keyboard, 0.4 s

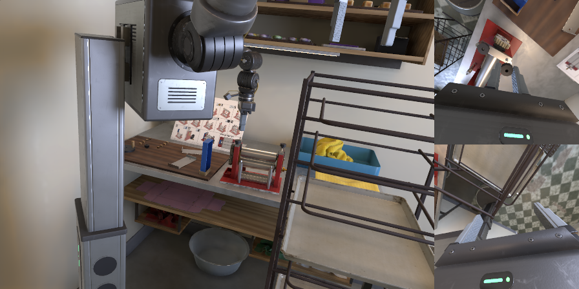R 267 -28 636, 0 100 0, 45 0 -89, 110. L 148 365 1364, 0 100 0, -5 0 100, 24. Base. Camera 1423, 3 32 95, 99 -10 0

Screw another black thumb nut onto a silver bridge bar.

L> d1 f16 x24
